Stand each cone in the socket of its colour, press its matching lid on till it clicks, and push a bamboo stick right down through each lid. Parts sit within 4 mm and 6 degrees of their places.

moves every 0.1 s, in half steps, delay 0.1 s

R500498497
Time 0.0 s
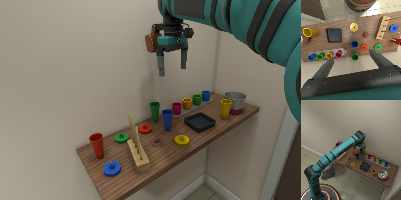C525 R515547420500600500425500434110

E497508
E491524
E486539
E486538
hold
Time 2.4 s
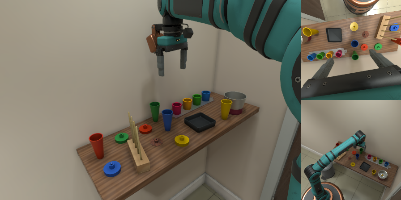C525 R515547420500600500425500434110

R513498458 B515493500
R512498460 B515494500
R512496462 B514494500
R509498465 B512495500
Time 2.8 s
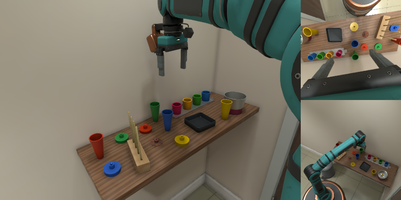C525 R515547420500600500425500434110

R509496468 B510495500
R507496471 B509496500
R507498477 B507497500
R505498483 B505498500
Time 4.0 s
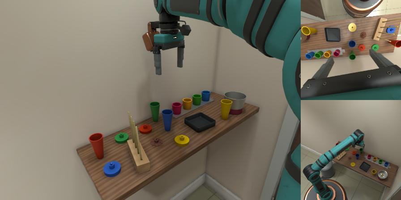C525 R510545417500600500429500430110

R386538435500464500460
R384550435501464502500
R384556434501464502500
R386560436501464502500
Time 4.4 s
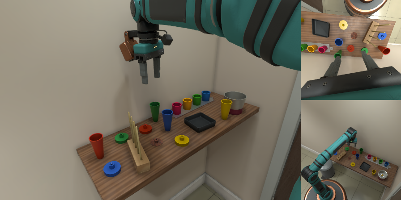C525 R492552407501600500444500417064

R385560435498464501500
R387562435498464501500
R387562435498466501500
R388566438501466502500
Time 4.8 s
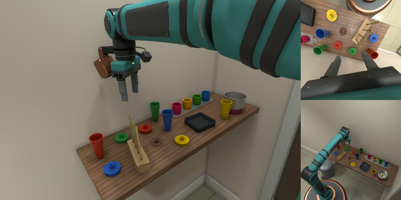C525 R473562397501600500462500407064

R389568437501466502500
R392570440501466502500
R398572443499468502500
R416568453498474502500
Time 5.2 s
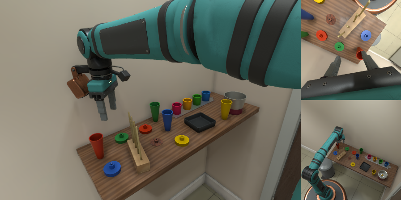C525 R453575386501600501483501401064

R437560462498480502500
R460544475500488502500
R478532486500492500500
hold
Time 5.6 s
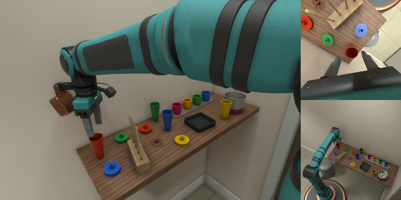C525 R444583381500600500492500400064

R498508498
hold
hold
hold
hold
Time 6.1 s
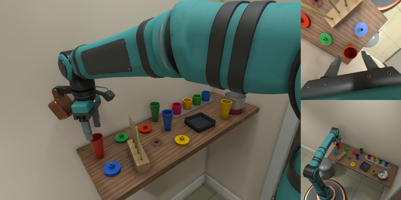C525 R443585381500600500493500400064

hold
R502496500
hold
R504494498
R502496498
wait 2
R502508500
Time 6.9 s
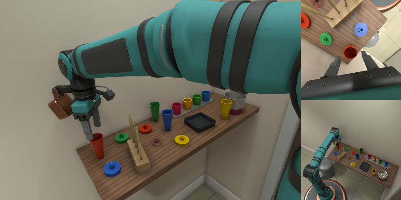C525 R444585381500600500493500400064

R504520500
R504532500
R504540500
R502538500
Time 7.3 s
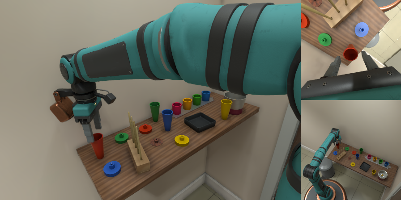C525 R444589381501600500493500400064

R502532500500500502497
R502520498
R502510498500500500497
hold
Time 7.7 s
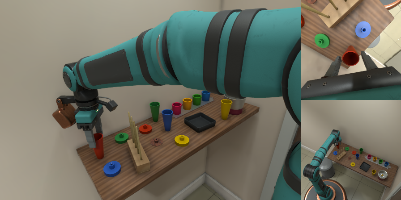C525 R444594381500600500493500400058

R500500500500500500497
hold
R502498500500500500497
R502498498
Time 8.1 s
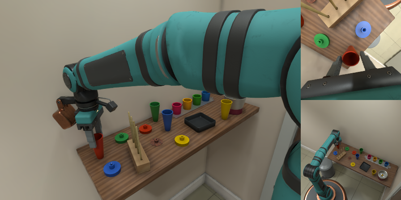C525 R444594381500600500493500400052

R502498498500500500497
hold
R502498500500500502497
hold
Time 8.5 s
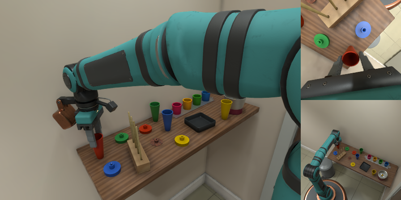C525 R444594381500600500493500400047

R502498500500500500497
hold
R500498498
hold
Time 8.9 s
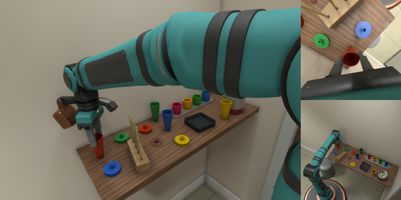C525 R444594381500600500493500400046

hold
hold
R502480500
R504458502
R513424509500498500500
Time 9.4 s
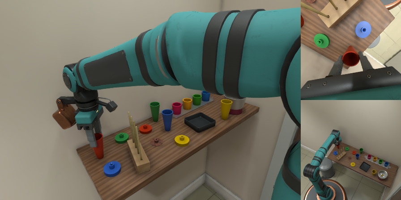C525 R444594381500600500493500400046

R525400518500494500500
R545390537500488500500
R563396555500484500500
R583414573500480500500
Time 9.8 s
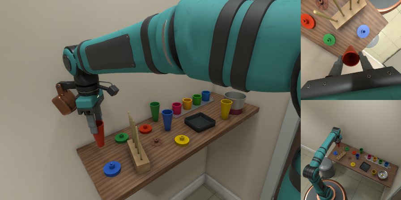C525 R447580384500600500496500400046

R593434583500478500500
R603454590500474500500
R606468593502474500500
R608480597502472498500
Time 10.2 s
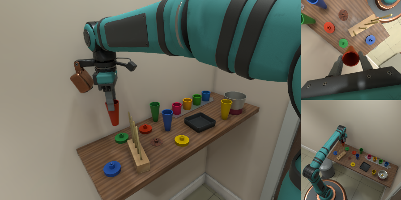C525 R461567397499600500508500400046

R609484598502472498500
R610488597500472498500
R609488596500474498500
R608490597500474498500
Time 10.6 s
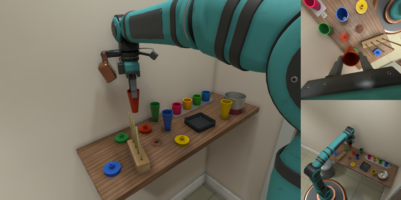C525 R479564413499600500524500403046

R609490598501472498500
R609492597501472498500
R609496596503472499500
R607504595503474499500
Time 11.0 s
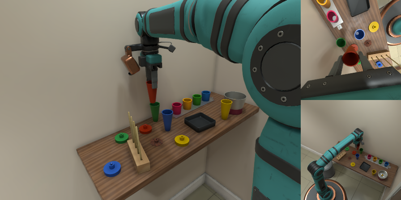C525 R496563429500600499539500408046

R606516594501474498500
R600536590501474498500
R590556581501476498500
R567568560501482498500
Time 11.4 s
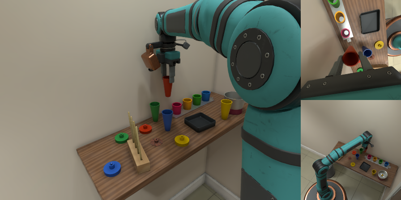C525 R514565445500600500552500415046

R542568538
R520556517
R508538506500498500500
R503520500
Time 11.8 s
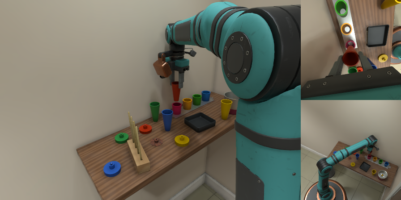C525 R523576454500600500559500419046

hold
hold
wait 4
R498496496
hold
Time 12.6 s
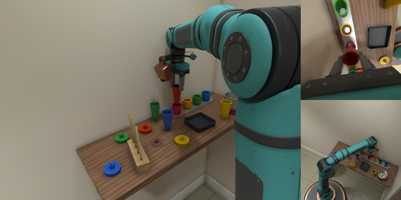C525 R523579454500600500559500420046

hold
hold
hold
R500510497
R500524497
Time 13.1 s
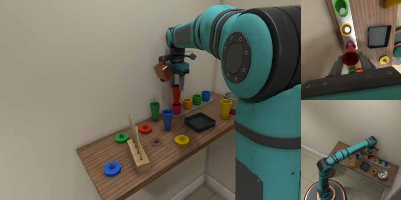C525 R523579454500600500559500420046

R501542498
R501552498
R501554498
R500548497
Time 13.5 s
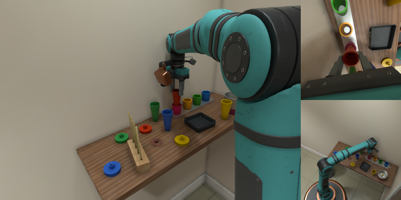C525 R523586454500600499559500420046

R500536497
R500524497
hold
hold
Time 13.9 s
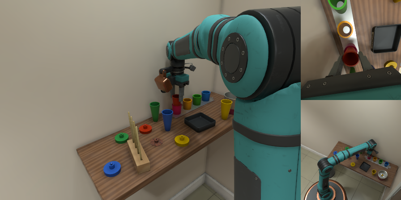C525 R523593454500600499559500420046

hold
R500498497503500500513
R500496497
hold
R500494497500500500500
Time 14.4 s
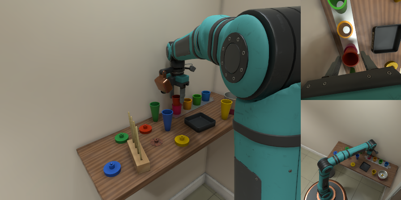C525 R523593454500600500559500420059

hold
hold
hold
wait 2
R501482498
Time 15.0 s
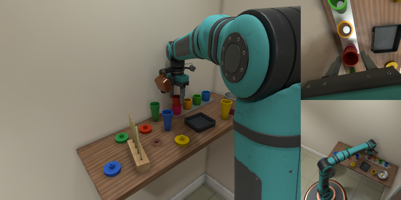C525 R523593454500600500559500420059

R498464496
R487442483503500502500
R469430467508500506497
R442434447513500510500
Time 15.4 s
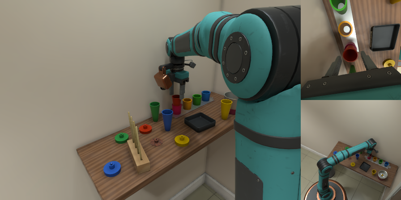C525 R522587453499600501559501420059

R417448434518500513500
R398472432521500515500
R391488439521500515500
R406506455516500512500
